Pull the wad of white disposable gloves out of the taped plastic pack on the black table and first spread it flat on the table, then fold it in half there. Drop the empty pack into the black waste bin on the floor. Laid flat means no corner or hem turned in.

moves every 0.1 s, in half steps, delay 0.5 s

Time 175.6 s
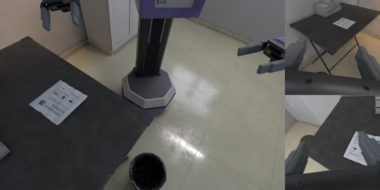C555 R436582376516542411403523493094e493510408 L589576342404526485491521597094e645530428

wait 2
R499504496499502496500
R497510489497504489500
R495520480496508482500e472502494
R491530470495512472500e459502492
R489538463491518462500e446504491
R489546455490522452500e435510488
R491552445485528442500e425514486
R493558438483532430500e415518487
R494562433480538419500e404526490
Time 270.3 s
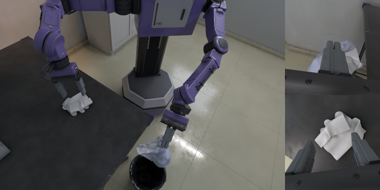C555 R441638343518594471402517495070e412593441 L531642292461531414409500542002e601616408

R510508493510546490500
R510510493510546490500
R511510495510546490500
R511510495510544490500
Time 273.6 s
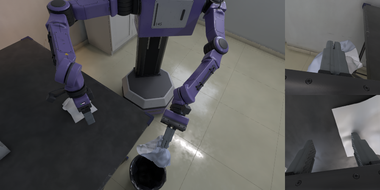C555 R456651325514597478449526582070e421593417 L531642292461531414409500542002e601616408

R409496530
R419506525
R446520516
R470532509
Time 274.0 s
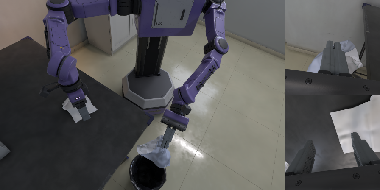C555 R450644327514597478449526582070e420592419 L531642292461531414409500542002e601616408

R491540503
R500538500
R501526499
hold
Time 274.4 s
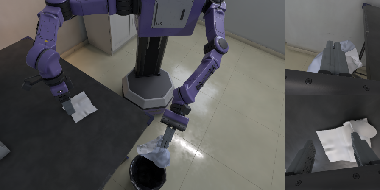C555 R436643332514597478449526582070e416592427 L531642292461531414409500542002e601616408

hold
hold
R499484501
R497464506499498501500
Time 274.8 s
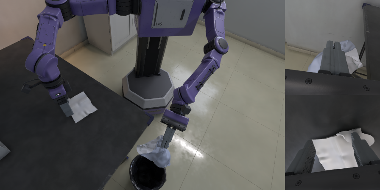C555 R434649333514597478449526582070e416593428 L531642292461531414409500542002e601616408

R488440514496494507500
R480428525494486514500
R467432538491478522500
R460442545490470530500
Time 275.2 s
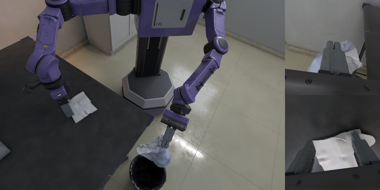C555 R434650333514597478449526582070e416593428 L531642292461531414409500542002e601616408

R455454549487468532500
R454460550488466534500
R455462549488466534500e488504565
R455462549488466534500e489502566
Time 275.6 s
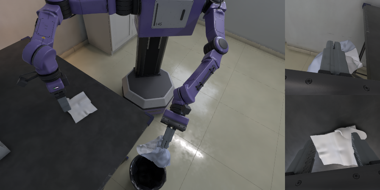C555 R432641335510597477444525579070e415592430 L531642292461531414409500542002e601616408

R454462547488466534500e490500571
R454462547487468532500
R458464543490470530500
R465468539491474525500
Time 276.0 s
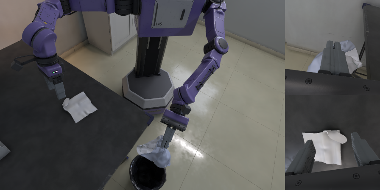C555 R424633343497595470427519565070e412593440 L531642292460531414409500542002e601616408

R478480524495482518500
R490490513
hold
R500500500500500500500
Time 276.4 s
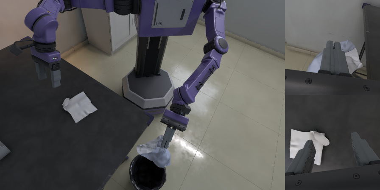C555 R416627351486591461413507549070e411594452 L531642292461531414409500542002e601616408

hold
hold
L500500500
L500504500
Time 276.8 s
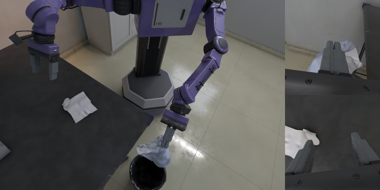C555 R413623355481588457408499539070e411594459 L531641292461531414409500542002e601616408

R500498500e499508499 L500510500e500512500
Re500514497 L500516500e500518500
Re500522494 L500522500e503526500
Re499526493 L501526499e501528501
Re500530492 L501532501e501534501
Re499534490 L500536500e500538500
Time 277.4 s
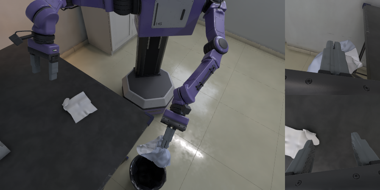C555 R413623355481588457408500540070e411595459 L531642292461531414409500542002e601616408

Re499536487 L500542500e500542500
Re500542486 L500546500e500548500
Re500544483 L500548500e500550500
Re500546480 L500552500e500554500
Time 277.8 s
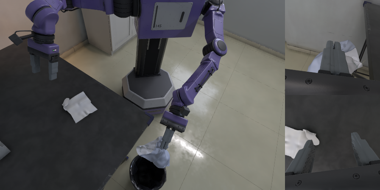C555 R413623355481588457408500540070e411597459 L531645292461531414409500542002e601619408

Re499548479 L500554500e500556500
Re500550477 L500556500e500556500
R500498500e500548475 L500556500e500556500
Re500548475 L501558501e500556500
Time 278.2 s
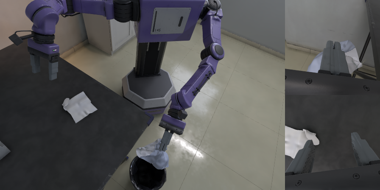C555 R413623355481588457408500540070e411603457 L531652292461531414409500542002e601626408

Re500544475 L501558501e499556501
Re502542476 L500556500e499554501
Re503544472 L500554500e500554500
Re503548469 L500552500e501554499
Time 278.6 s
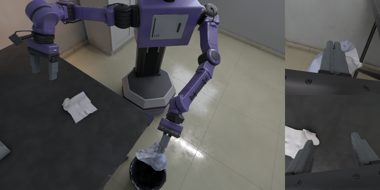C555 R413623355481588457408500540070e411611453 L531661292461531414409500542002e601635408

Re505550465 L500550500e504554499
Re505544468 L501544499e501548499
Re505538470 L500540500e500544500
R500502500e505532476 L500534500e500536500
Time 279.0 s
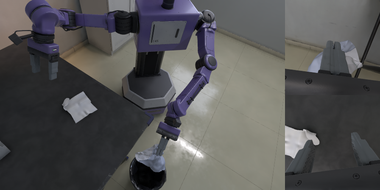C555 R413623355481588457408500539070e411619449 L531671292461531414409500542002e601645408

Re505528479 L500532500e500532500
L500526500e499526501
Re503518486 L500520500e499520501
L501514501e500514500
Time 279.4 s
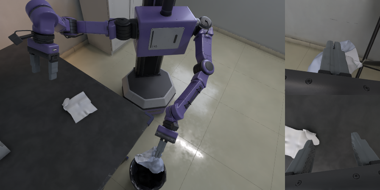C555 R413623355481588457408500539070e412627444 L531679292461531414409500541002e601654408

hold
hold
hold
hold
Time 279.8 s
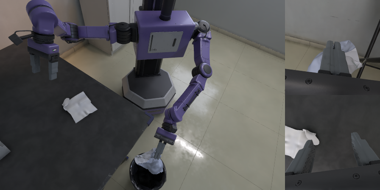C555 R413623355481588457408500539070e413631440 L531685292461531414409500541002e601659408

hold
L500500500500500500540
L500500500500500500540
L500500500500500500540
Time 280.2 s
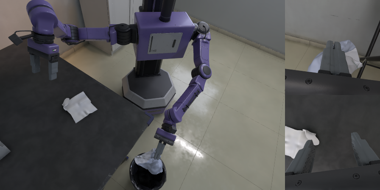C555 R413623355481588457408500540070e413633438 L531686292461531414409500542002e601661408

L500500500500500500518
hold
hold
hold
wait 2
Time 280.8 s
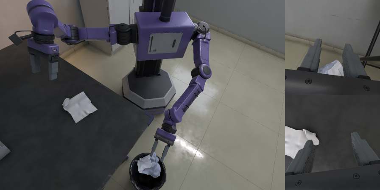C555 R413623355481588457408500540070e413633438 L531687292461531414409500542053e601661408

hold
L504498504
L513494513
L525486526
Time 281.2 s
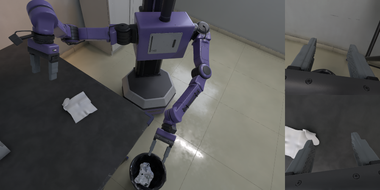C555 R413623355481588457408500540070e413633439 L531687292461531414409500541060e601661408

L539480540
L546474550
L550474557
L549474553
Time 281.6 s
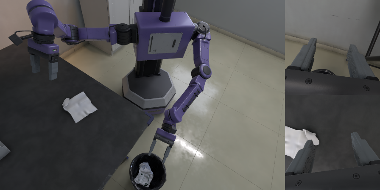C555 R413623355481588457408500540070e413633439 L531686292461531414409500542060e601661408

L543478547
L532482536
L518490522
hold
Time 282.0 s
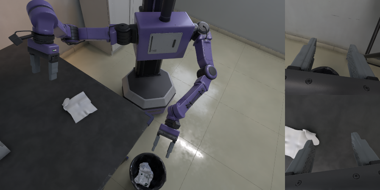C555 R413623355481588457408500540070e413633439 L536684297461531413409500541060e613663409

hold
hold
hold
hold
